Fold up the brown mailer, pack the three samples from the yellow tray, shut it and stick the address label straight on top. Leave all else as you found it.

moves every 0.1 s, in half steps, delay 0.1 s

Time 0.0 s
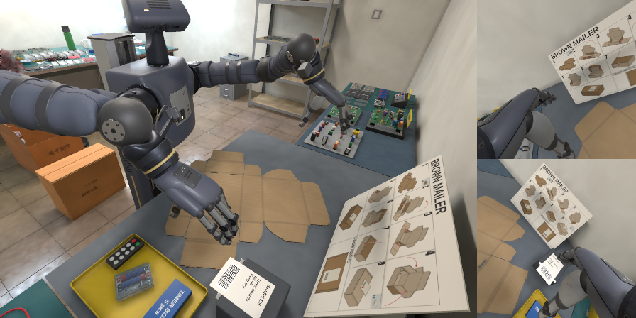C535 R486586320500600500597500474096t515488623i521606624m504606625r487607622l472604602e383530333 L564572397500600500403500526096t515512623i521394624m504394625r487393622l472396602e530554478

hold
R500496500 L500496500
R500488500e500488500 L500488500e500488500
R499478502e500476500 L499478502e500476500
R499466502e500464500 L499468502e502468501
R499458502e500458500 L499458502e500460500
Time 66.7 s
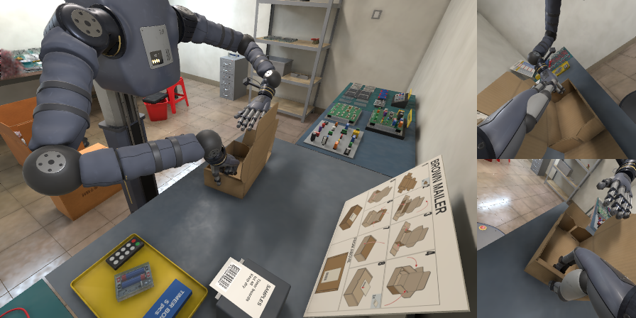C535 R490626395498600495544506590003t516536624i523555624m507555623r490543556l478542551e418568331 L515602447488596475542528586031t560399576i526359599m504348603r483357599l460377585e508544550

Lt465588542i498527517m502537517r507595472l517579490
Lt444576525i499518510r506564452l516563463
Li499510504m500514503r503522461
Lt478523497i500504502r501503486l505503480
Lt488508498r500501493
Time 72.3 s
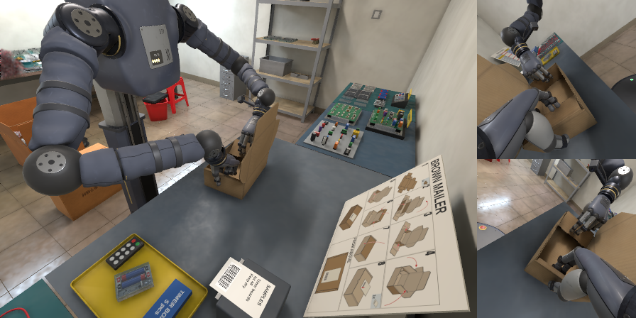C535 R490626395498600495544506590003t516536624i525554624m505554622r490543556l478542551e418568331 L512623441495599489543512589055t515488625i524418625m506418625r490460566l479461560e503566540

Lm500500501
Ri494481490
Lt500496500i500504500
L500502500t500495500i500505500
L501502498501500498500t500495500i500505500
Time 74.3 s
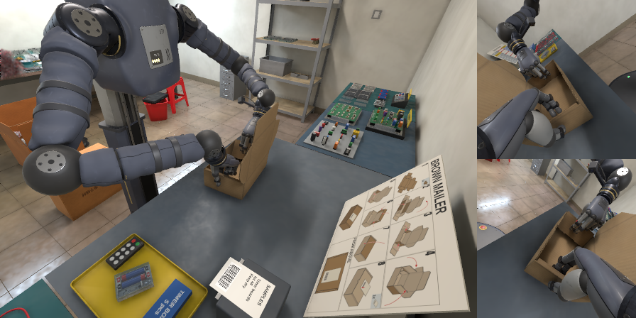C535 R490626395498600494544506590003t516535624i524553623m505553622r490543556l478542551e418568331 L513624443496599491543510590021t515470623i523434624m506434624r490459561l479460555e502566541

Lt501485496i499508499m500505499
L499500502t501485496i499509498m499506498l500499499
L501500503t501483494i499510497m499508497r499500499
Lt501481494i499512497m499509497
L502502504t502480493i498512496
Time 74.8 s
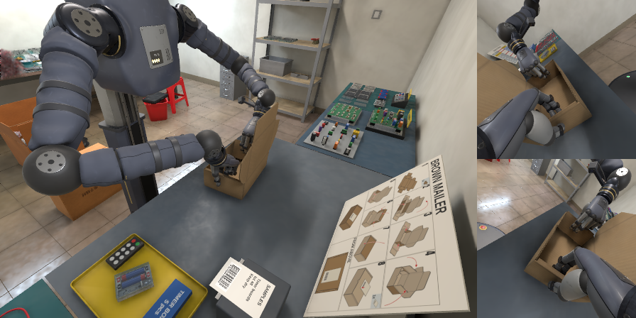C535 R490626395498600495544506590003t516535624i524553623m505553622r490543556l478542551e418568331 L513624444496599491543510590016t515467623i524436625m506436624r490458560l479459554e502566541

Lt502479493i498513496m500510496r500499499l500500499
L502502504t502478492i498514495m500511495
L504502505
Lt502477491i498516495m500513495r500500499
L502500504i498517494m499514494
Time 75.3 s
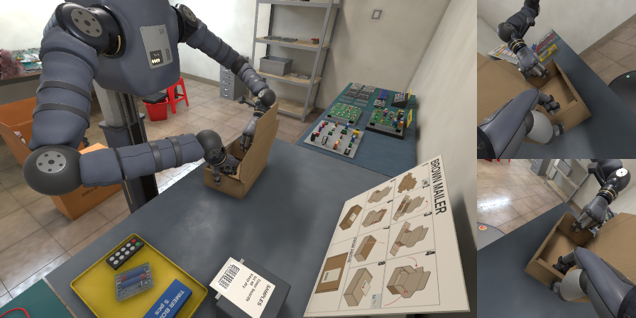C535 R490626395498600495544506590003t516535624i524553624m505553622r490543556l478542551e418568331 L514624444495599491543510590013t515465623i524437625m506436624r490458559l478459553e502565542

Rt504533485 Lt502476490i497517494l500500499
Lt502475489i497518493m499515493
hold
Lt503473488i497519492m500516492r500499499l501499499
Ri495479488 L501502503
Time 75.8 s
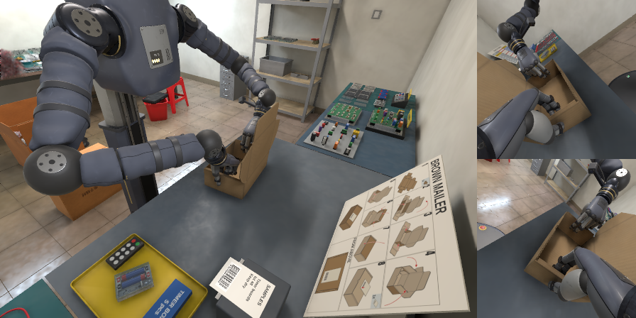C535 R490626395498600495544506590003t516535624i524553624m505553622r490543556l478542551e418568331 L514624445495599491543511590013t515465623i524437625m506437624r490458558l478459552e502565542

L501510503497500501500t503472487i497520492m499517492r500499499
L499518502496500502500
L500528500500500500500t503471486i497520492m499517491r500500499
L498534499508500498500
L496536495518500495500t504470485i497517493m500514494l500500499
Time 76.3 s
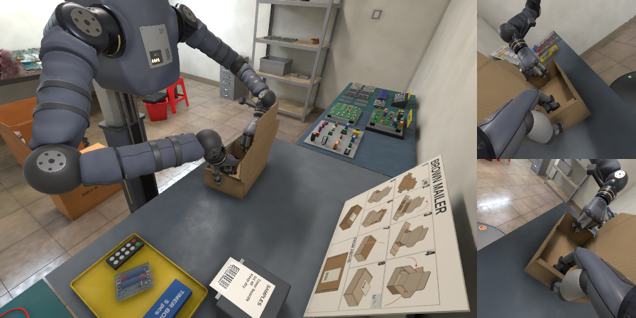C535 R490626395498600494544506590003t515535624i523553623m505553622r490543556l478542551e418568331 L514626445495599489543512589009t515463622i524439625m505439623r490457557l479458551e501566542

L497538493523502491500
L496538495516500494500
L496534495507500500500
hold
hold
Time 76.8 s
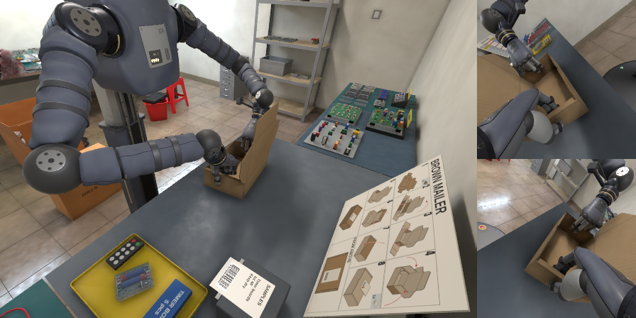C535 R490626395498600494544506590003t515535624i523553623m505553622r490543556l478542551e418568331 L514627445502600500544499590003t515462622i523444623m506444621r490457554l478458550e504565539

L498538496505500503500
L498544496506500502500
L497548498508500503500
L497550498508500503500
L498552499508498503500
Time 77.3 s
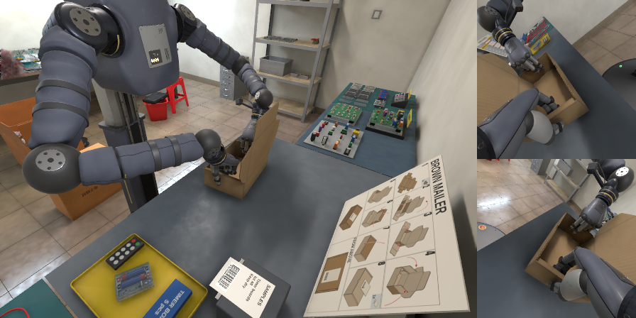C535 R490625395498600494544506590003t515535624i523553623m505553622r490543556l478542551e418568331 L514627444504600502544497590003t515463622i523445622m506445621r490457553l478458550e504565538

L498552499509498504500
hold
L499548502
Li498508497m500505498
hold
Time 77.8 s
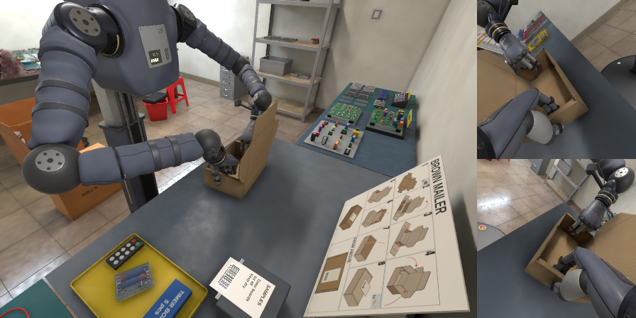C535 R489625395498600494544506590003t515535624i523553623m505553622r490543556l478542551e418568331 L514629444506600505543493590003t515465622i522447622m506446620r490457552l478458550e505566536

L499544502t504470487i499507498m500504499
L498530503502500508500t503478491i500503499m500500501r499499503
L498512503t502485495i501499500m500497502
L499496502t501490497i500498501m500496502
L499482502500498507500t501494499i500498501m500496502e507486504
L498482499t501497499m500497501
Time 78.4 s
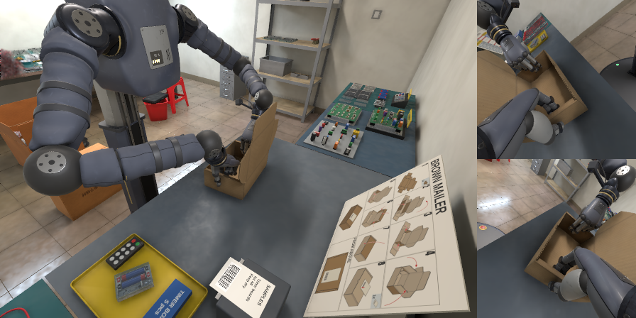C535 R490626395497600495544506590003t515535624i523553623m505553622r490543556l478542551e418568331 L514627444504600506544493590006t515464623i523443624m506442622r490456555l478458551e505566537

L498490499t500497500i500502500m500500501
L498498499499500502500t500498500m500500501r500501501l500500501
Lt500498500i500502500m500500501r500501502
Li500501500r500501502l501501502
Lr500501502l501501502
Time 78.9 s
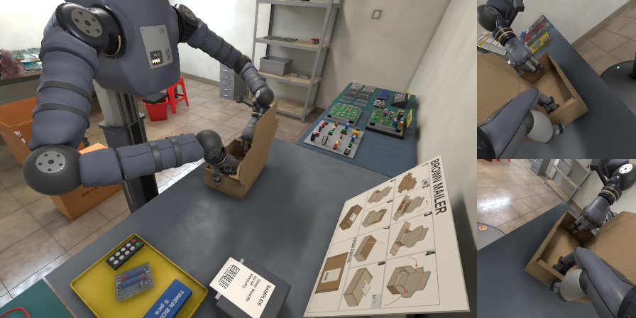C535 R490626395497600495544506590003t515535624i523553623m505553622r490543556l478542551e418568331 L514626444502600505544495590008t515465624i523443625m506441624r490457557l478458551e506564537

Lt500498500r500501502l501501502
Lt501493498i500504499m500502499r500501503l501501502
Lt502480493i499510497m499508497
Lt504468485i497516493m499513493r500499500l500499500
Lt504466482i497517492m499513493r500499498l500499498
Lt504465482i497518492m500513494
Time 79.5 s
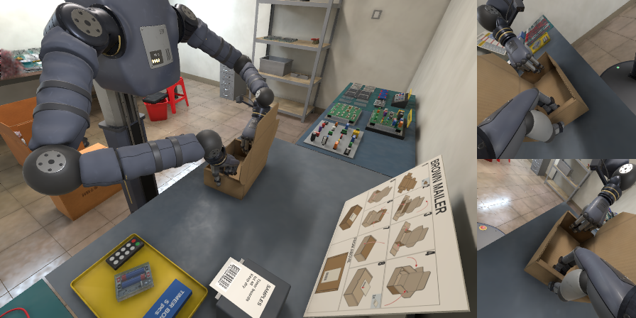C535 R490626395497600495544506590003t515535624i523553623m505553622r490543556l478542551e418568331 L514626444502600505543495590004t515463624i523444625m506444623r490458559l478460554e506564538

Li497518492r500500498l500499498
hold
R507498500 L506500499i497518491r500499498l500499499
R527494496500498500500 L529494495500496500500
R544490491500494500500 L552490491500492500500
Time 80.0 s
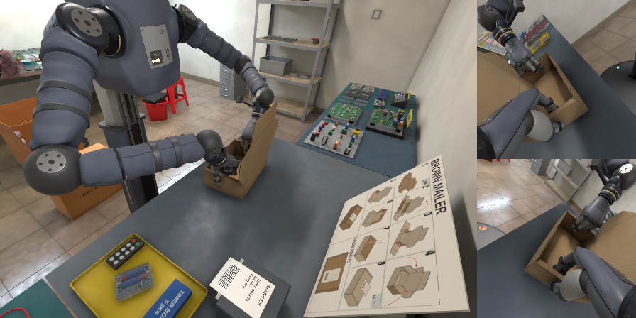C535 R490626395497600495544506590003t515535624i523553623m505553622r490543556l478542551e418568331 L514626444502600505544495590003t515463624i521444625m508444623r490457557l478458552e506564537

R558494488500492500500 L565496488500490500500
R563498484500492500500 L569500490500490500500
R563500484500492500500 L556500491500492500500
R558500485498492499500 L538500496500494500500
R547500488498494499500t503534484m500486490 L517500499
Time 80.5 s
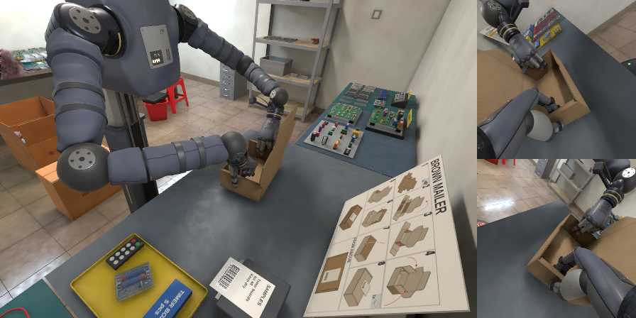C535 R506624392497600495538506592003t516535624i523553623m505552622r490543556l478542551e431569335 L530624441501600505536495593003t515462624i524445624m508443624r490457556l478458551e509563531

R532500492 L504500501501498498500
R514500497
R503498499m499486491
R500498500 Lt505466482m497512494
hold
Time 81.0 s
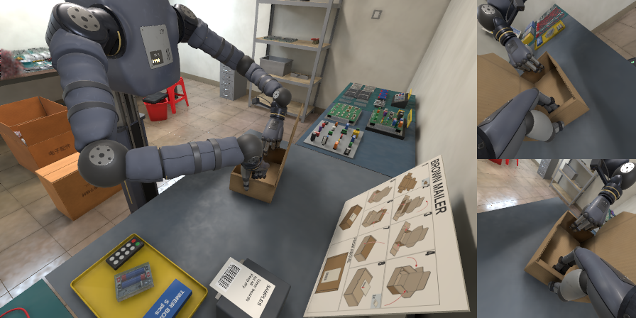C535 R513624390497600494535507593003t515534624i523552623m506553622r490543556l478542551e437569338 L533624441502600505534495594003t516463624i524444624m508444624r490457556l478458551e509563531

Rm498488492 B500500497
B500500486
R500500500501498498500m497489493 B500500468
R497500498m496490494 L498498496 B500500452
Rm498488493 B500500444
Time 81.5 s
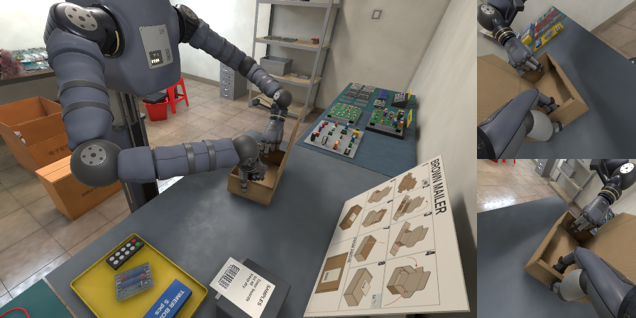C535 R510624385498600494539507592003t515534624i523552623m507553622r490543556l478542551e431569337 L532625436502600505539495592003t516463624i523444624m505444624r490457556l478458551e512563526

Rm500484490 B500500445
Rm499486491 L498500499t505466481i496519490m500511494 B499500454
Rm497490494 B499500470
R502498504t504534484m498489493 L501500503 B500500488
R504498505 L502500504
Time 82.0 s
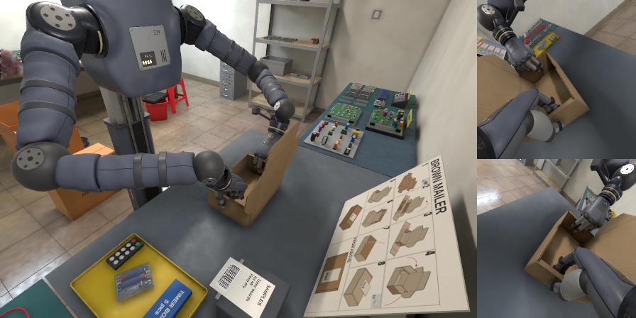C535 R495624367497600495555506584003t515534624i523552623m507553622r490543556l478542551e409569335 L525624413503600505555495584003t516463623i524445624m506444624r490457556l478458551e523563506

hold
R502500501m497490494
R500500500500500500500
hold
Rm497489493
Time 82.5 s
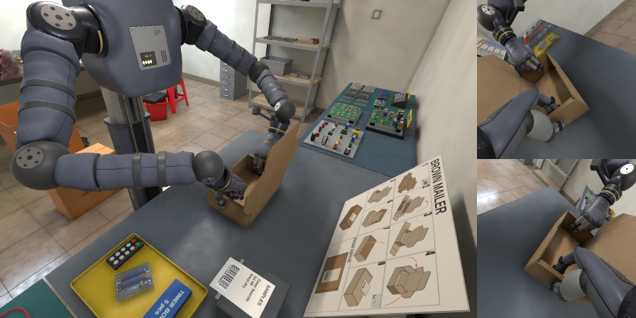C535 R495624368497600495555506583003t516534624i523552623m508553622r490543556l478542551e409569335 L526624413503600504555495584003t516463623i525445624m507444623r490457556l478458551e523563506

Li495519490m499510495
Rm498487492
Rt505534484m500485490
R500500500t504525490i497485492m500489493 L500500500t503475489i497514494m499507497
R500506500t500508498i499496498m497496498 L500506500t501492497i500504498m500502499
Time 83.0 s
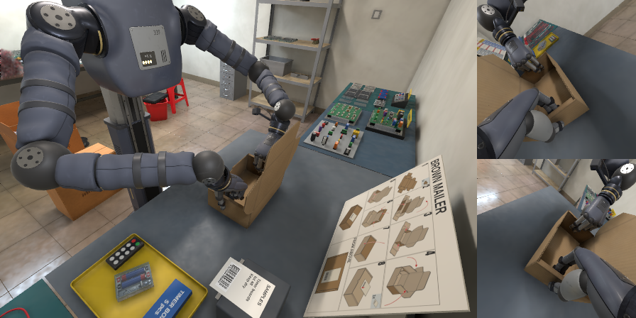C535 R495624368497600495555506583003t516534625i523552623m508553622r490543556l478542551e409569335 L526624414503600504555495584003t516462623i523444624m507444624r490457556l478458551e523563506

R500512500t499499500i499501500m497501500 L500512500t500501500i501499500m500499500
Rt498499499i497503500m498503500 Lt501502500i501498500m500498500
R498500499t499498499i500503500m499504500 L500500500t500503500i500497500m500497500
R498486499t499496499i500505500m499505500 L500486500t500504500i500496500m500496500r500500501
R498472499t500491500i500513502m500513503r500499502l500499501 L500470500t500511500i500490500m500490500r500500503l500500503
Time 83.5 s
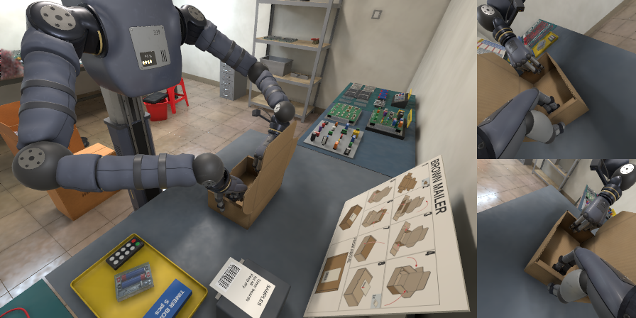C535 R495626368497600495555506583009t515531624i523555623m505555622r490543556l478542551e409569335 L526626413503600505555495584009t516466624i524441625m507441624r490457556l478458551e523564505

R498458499501500498500t500493500m501511503r500498506l501498505 L499456502t499509500m500491501r500502505l501502505
R496450495503500499500t500496500i500508501r500498505l501499504 L501450506497500501500i500494501r500503507l501503504
R490454486503500499500m501503501r500497504l501499506 L504456512r500502505l501502504
R486464481503500499500i500501500m501502501r500498503 L510464518499500502500t500500501r500500502l501501503
R485482478t500501500i500501500r500499503l500499504 L513480520r500500502
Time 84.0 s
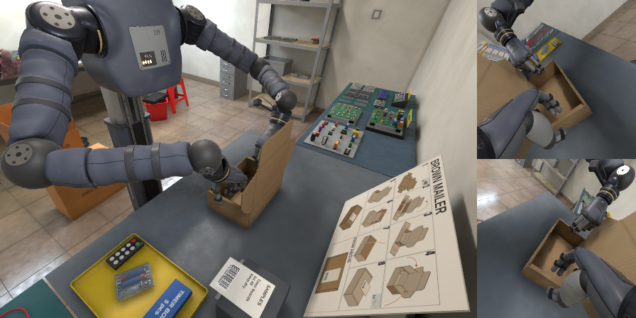C535 R494615366498600496555504584029t515524624i523568625m505568625r490540561l478540556e407565332 L526615415503600503555496584029t515476624i524431625m507431625r490459563l478461556e525560508

R489494481 L510496518r500500502l500500502
R493502488 L507502512i500499500
R498502496r500501501
Rr500501501
Rr500501501
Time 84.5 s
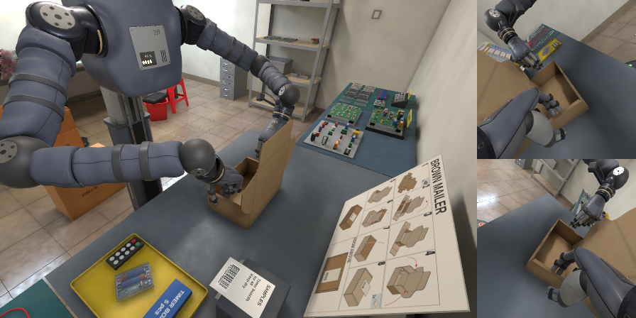C535 R492613362498600497555504584030t515524624i523569625m506569625r490540565l478539559e405564331 L528613418502600503555496584029t515475625i524431625m507431625r490459565l478461559e525558512

R500502500r500500501 L500502500r500501501
R500514500 L500514500
R499524502 L498526499
R499526502 L498528499
R498530499 L501528503
R498540496i501503502 L502538504
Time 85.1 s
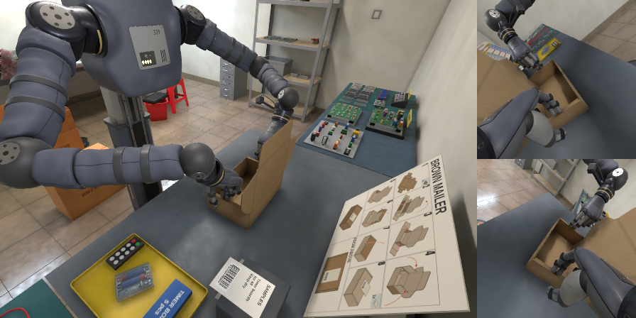C535 R492615363499600497555503584028t515524624i523567624m506568625r490540566l478539560e405565331 L528615418502600502555497584028t515475625i524433625m507431625r490460566l478461560e524560511

R499548494m501503501 L504546505m500499501
R497548493497498505500i501506503m501505502 L506546506i501495502m500497502
Ri501508503m501506502 Li501493503
Ri502510504m501507503 Lm500495503
Ri502511504m501508503 Li501491504m500494503
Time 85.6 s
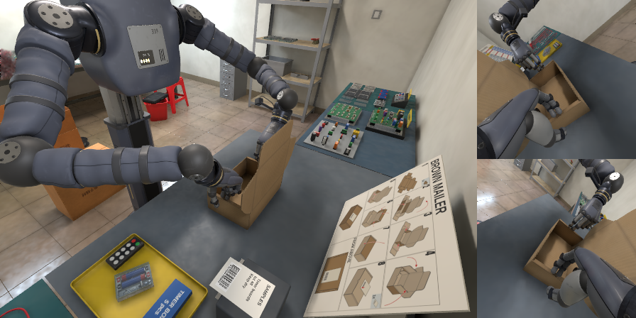C535 R492616364501600499555500584025t515524624i523564623m506565624r490540566l478539560e405566332 L527616417501600499555500584025t515475625i523436623m506434624r490460566l478461560e524561511

Ri502512504m500509503 Li501490504m499493503
R496544492i502513504m500509503 L507542507i502489504
R496534492i502513504m500509503 L507532507i502488504m500492503
R496518492496500507500i502514504 L507516507i502487504
R496496495i502514503m500507502 L506494506i502487503
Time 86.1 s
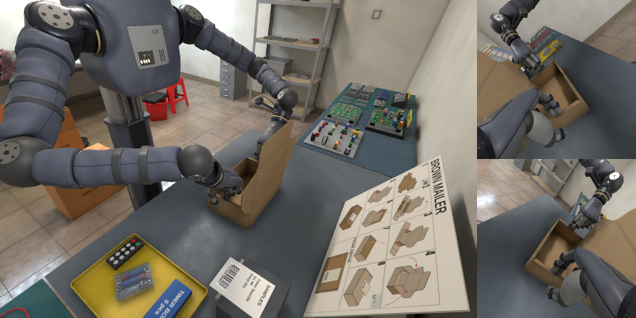C535 R492615363501600499555501584028t515525624i523566625m506569625r490540566l478539560e405566332 L528616418501600500555499584027t515475625i523434625m506431625r490460566l478461560e524561511

R498476499498502503500 L502474501504496498500e509480508
R503464502500514500500i500504500m500499500 L499462497498486499500i500499499m500501500
R503464502501524498500i499493498m500495499 L497464498497476501500i499507498m500504499
R501476503502522497500i499491498m500494499 L497476498496478502500i499507498m500504498
R502488501502516497500i499493498 L498488496496484502500i499505499
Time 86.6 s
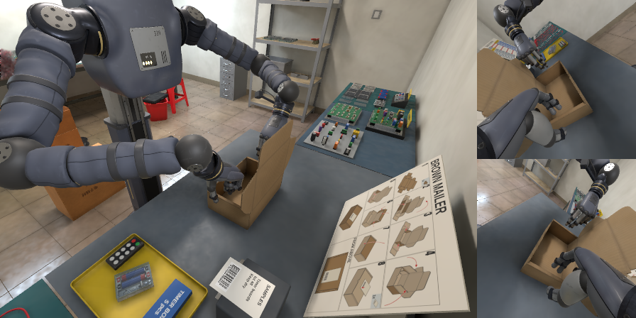C535 R492609363499600499563501578036t515524624i525577627m506574627r490540566l478539560e403564330 L528609418501600501546498589034t515475625i525426627m506428627r490460566l478461560e525557514

Rm500498499 L502498497m500501499
L503500499500498500500
L500500500
hold
hold
